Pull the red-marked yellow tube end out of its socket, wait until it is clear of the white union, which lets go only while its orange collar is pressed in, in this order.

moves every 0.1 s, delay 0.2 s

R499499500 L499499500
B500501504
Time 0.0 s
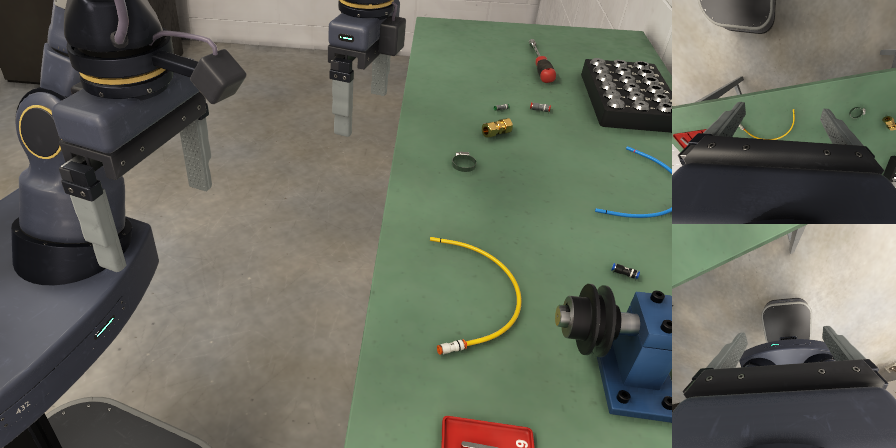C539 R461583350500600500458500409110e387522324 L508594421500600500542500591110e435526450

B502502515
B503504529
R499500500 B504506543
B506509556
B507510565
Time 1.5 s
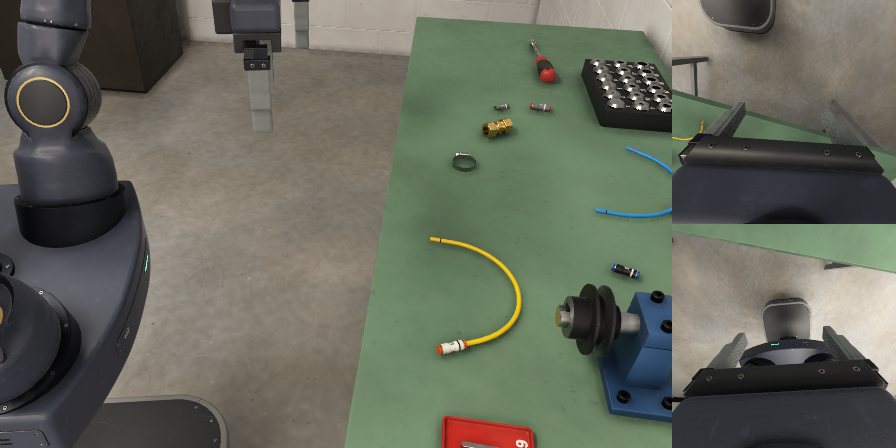C539 R479583406500600500507500400110e426522347 L485594492500600500492500600110e408526480

hold
hold
hold
R503500497500500500497 L502499493499498500500
R509501494500500500489 L506499484497495499492
R519502489500499501500 L512498471494490498500
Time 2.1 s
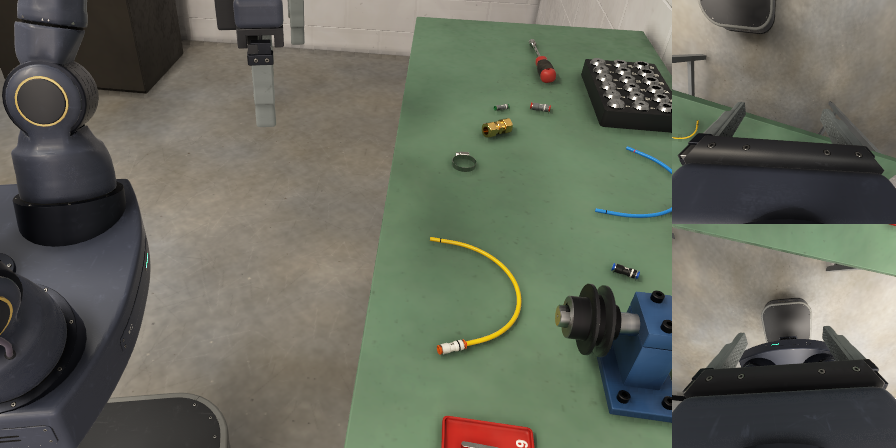C539 R479583408500600500509500400110e428522348 L483594493500600500491500600110e407526481

R527503485500498501481 L516498460491486498487
R531505483500498501500 L519499453490484499500
R531505483500499501492 L520500453489483499489
R530506483499499501500 L519500454489483500500
R530506484499498501492 L519500455489484500495
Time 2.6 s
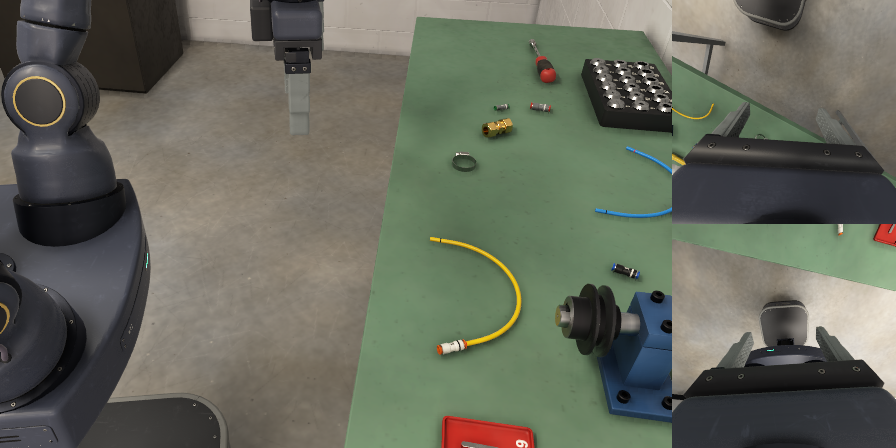C539 R490585402498600500511500401091e433524349 L490594478503599489472512595097e411526480

R530507484500498501500 L519501454489484501500
R530508484500498501491 L519503454489484501494
R530509484 L519504454488484502500
R529510484500499501492 L518504455488485502494
R528511484500499501500 L518505455488485503500
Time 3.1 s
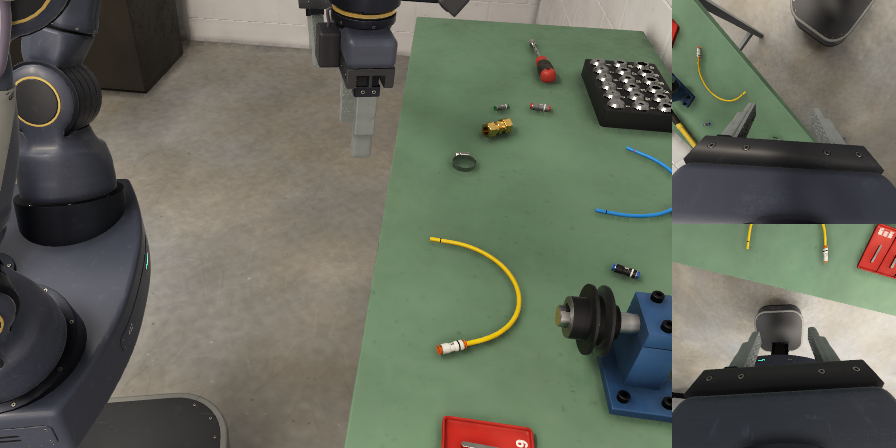C539 R506588394496600499514500401066e442528352 L501595454507595471445528579080e419527478

R528512484500498501492 L518506454488485503495
R528513485 L518508455488485504500
R528514485499498501492 L518509456488486504494
R526516486 L518511457488486505500
R526518486500499501491 L517512457487486505494
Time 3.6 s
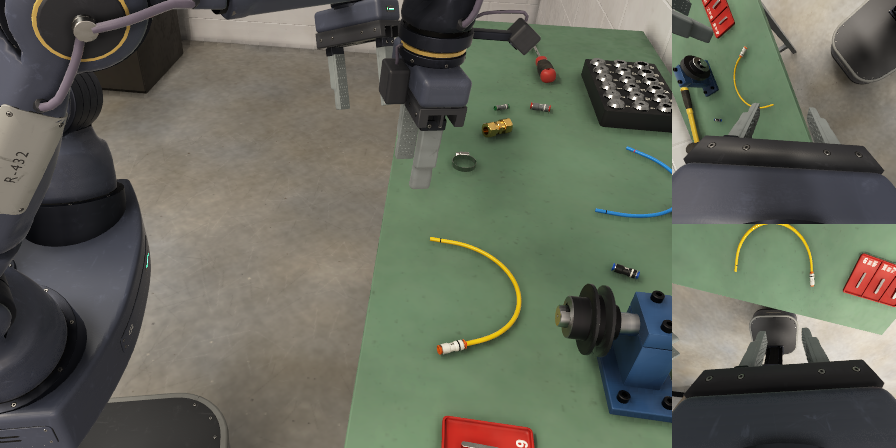C539 R521595386493600499517500401050e454535354 L511598430512588454424538553069e429530474

R525519486500499501500 L517515457487486506500
R524521487500498501493 L516516459487487506495
R522523488 L516518459487487507500
R520526488500498501500 L515520460487488507500
R518528489 L514523461487488508500
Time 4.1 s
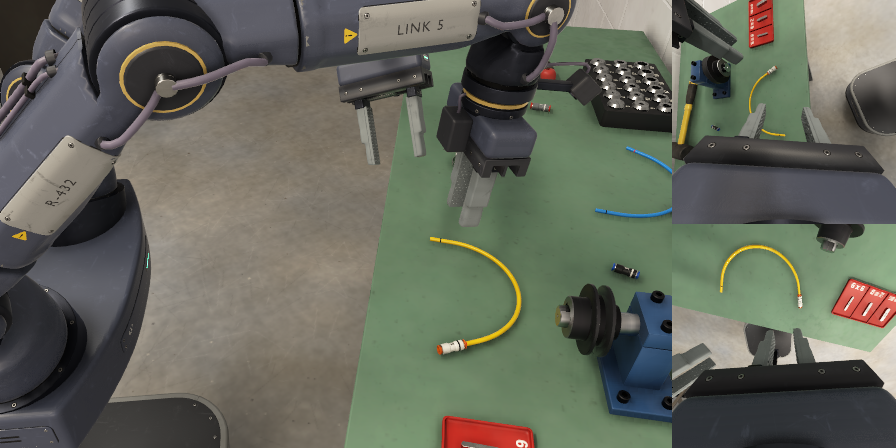C539 R535604378491600498520500402026e466545355 L520606408516578439410537524052e440534469

R516529491499498501500 L513525464487488508500
R513530492 L512527466486489509500
R510532493500498501500 L512530468486489509500
R507533494 L511532470486490509500
R504533496500498501500 L509533473487491509500
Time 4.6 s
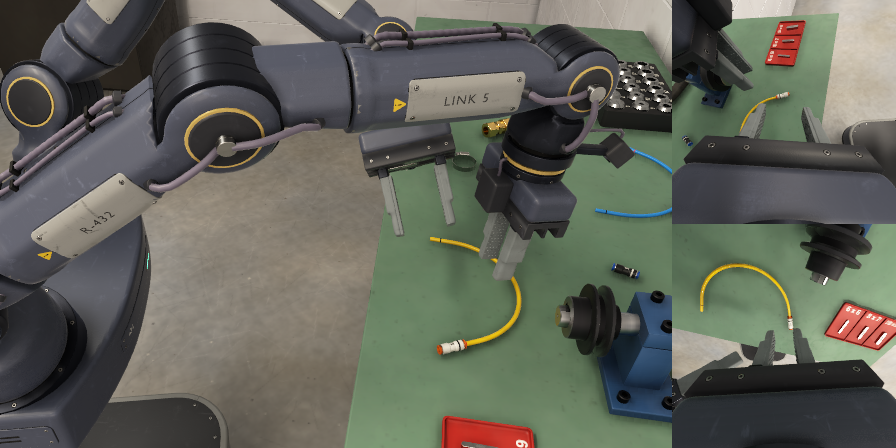C539 R545620373489599497523500403026e475557356 L527618387519564426403524496052e454545464

R502530497 L507532477488492509500
R500527498500499501500 L505529482489493508500
R499518499 L503521489492495505500
R499511500 L501512494495497503500
R498504500 L499505497
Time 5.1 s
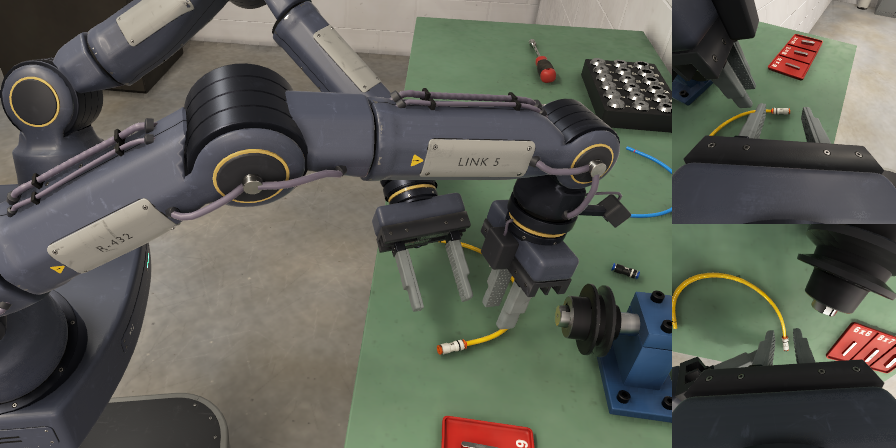C539 R548636371487599497525500403026e480565355 L532635374522550416403504477052e468563464

hold
hold
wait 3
R498498501 L498498500
hold
hold
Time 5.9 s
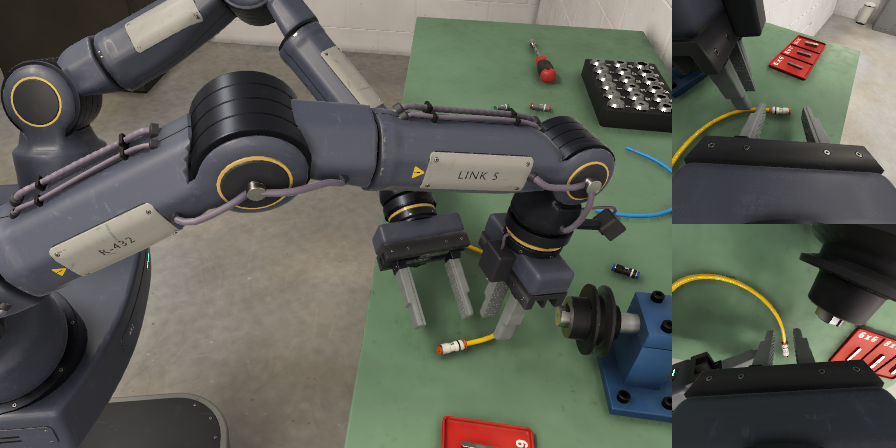C539 R548639371486599497525501403026e480566355 L533639372523547415403500474052e470567465

hold
R499501501500499500489 L501505499500499500491
R499504501 L503510498
R499505501 L504512496499499500500
R499505501499500500500 L504509494
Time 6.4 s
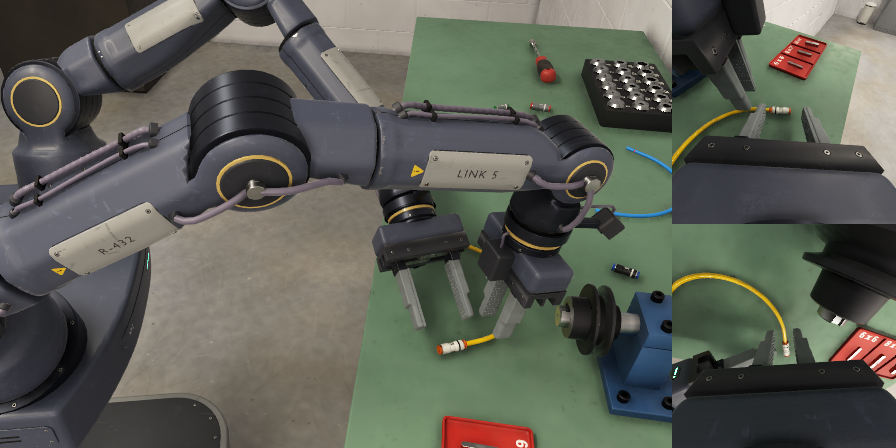C539 R547640371486599497526501403026e480566355 L533640372523547415404500474052e470567465

R498505501 L502506492
R497505500 L501503492
R496504499 L501501495
R497503499 L501500498
L499499499
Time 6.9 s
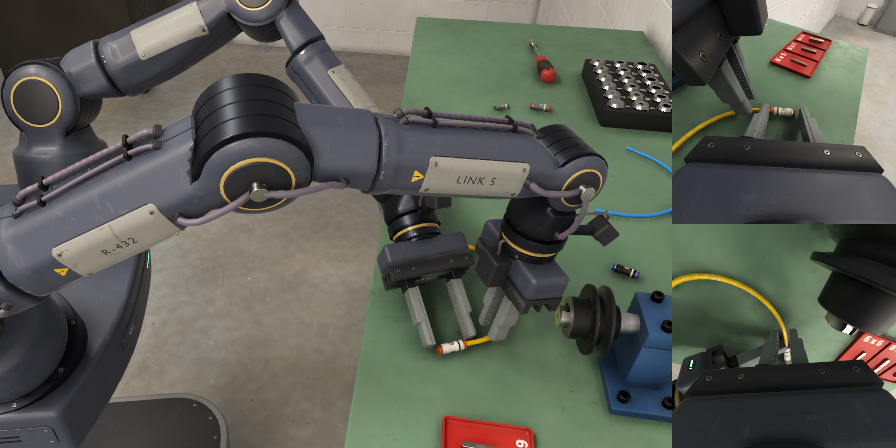C539 R547643371486599496526500403015e480567356 L535644368524547415404500473043e473572462

hold
hold
L499499500500500500483
hold
hold
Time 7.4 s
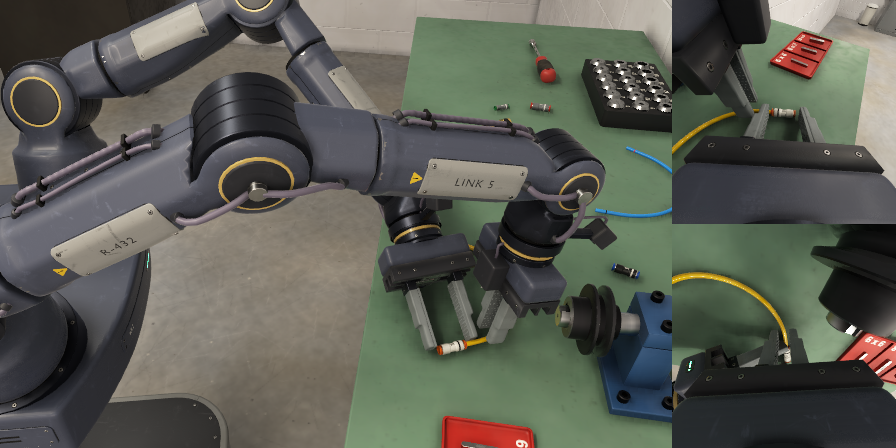C539 R547643371486599496526500403015e480566355 L535644368524547415404500473043e473572462

hold
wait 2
R498500500
R496503500
R494505499
R493505498
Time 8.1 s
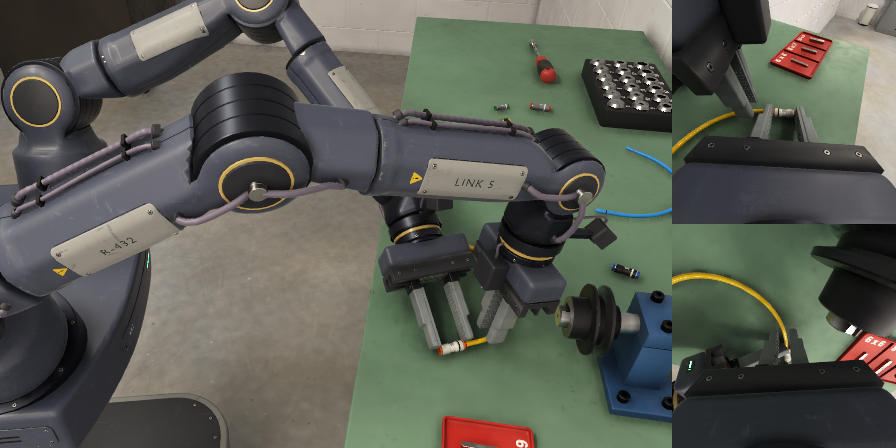C539 R547644371486599496526500403015e480566355 L535644368524547415404500473032e473572462

R493504498
R494503499
R496501499
hold
hold
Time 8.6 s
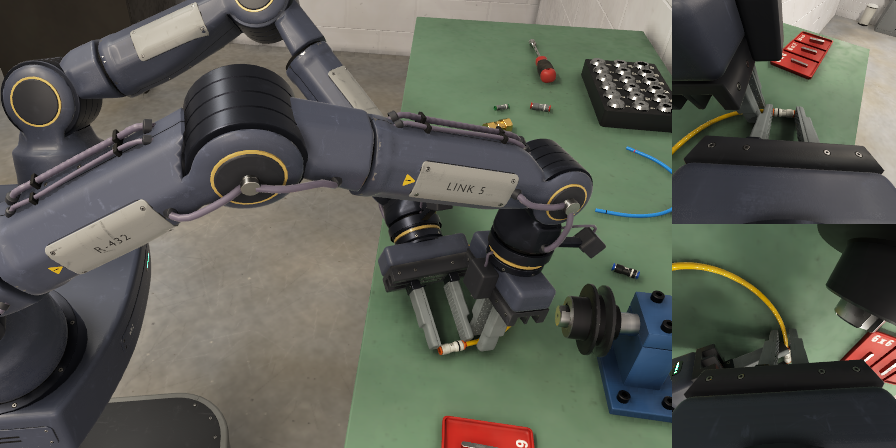C539 R544646371486599496526500403015e479564354 L535644368524547415404500473032e473572462

R499500500500500500485
hold
hold
hold
hold
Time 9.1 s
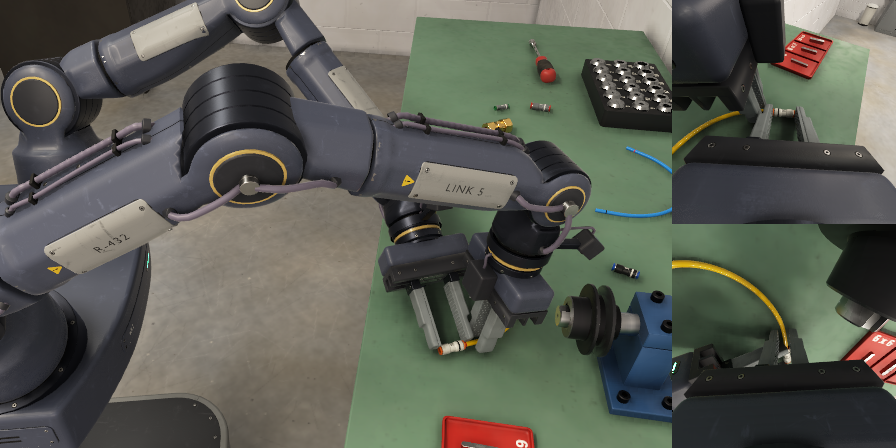C539 R544646370486599496526500403014e479564354 L535644368524547415404500473032e473572462

R498499501
hold
hold
R500499501 L495499499
L491499498
R502498501 L488499497
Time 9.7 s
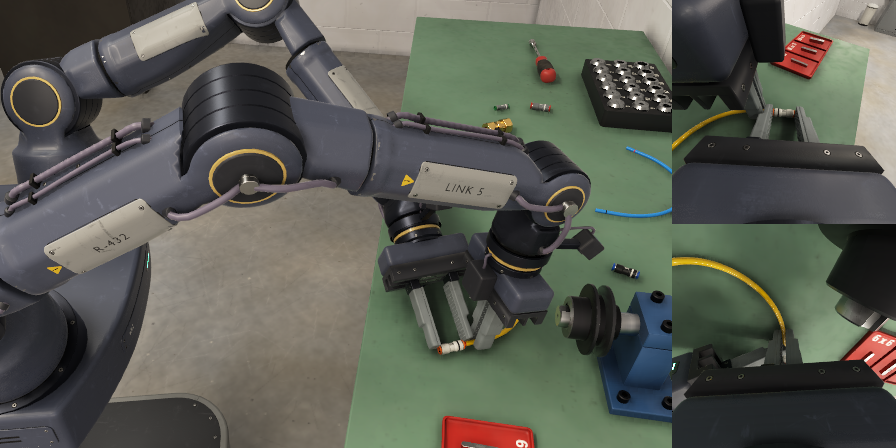C539 R544646370486599496526500403005e479564354 L535644368524547415404500473032e473572462

L488499496
L487499495
R506499501 L486499495
L485499495
R507499501 L484499494
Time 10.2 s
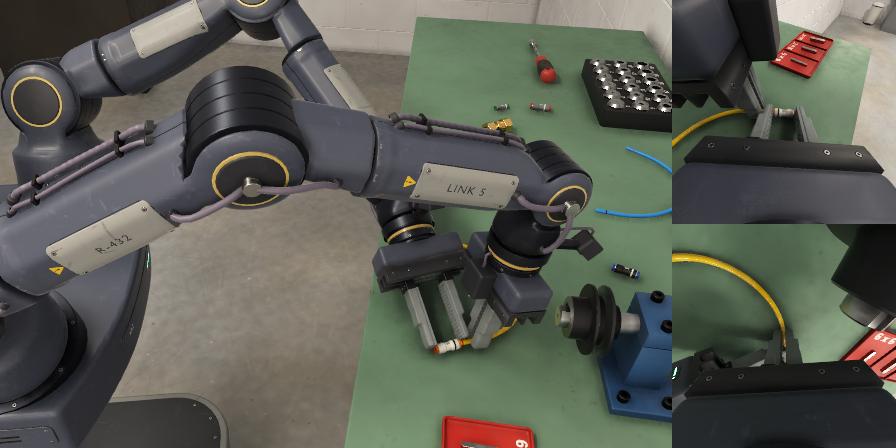C539 R543646370484599496526500404005e479564355 L533644368526547416404501471032e473572464

R503499501 L486499496
R503499501 L484500496
R503499500 L484500496
R502499500 L486500497
L491499498
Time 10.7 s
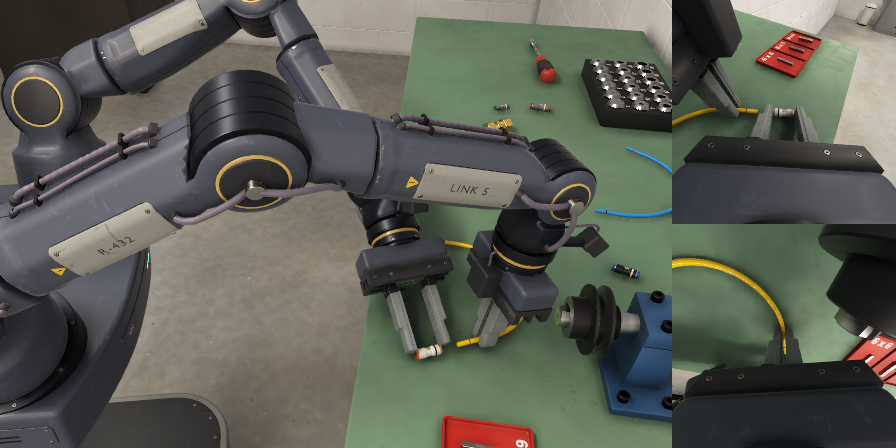C539 R546646371486599496526500403005e480566355 L526644366524547415404500473032e472571466

hold
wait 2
R499499500500500500520 L499499500500500500515
L499499500500500500514
hold
hold
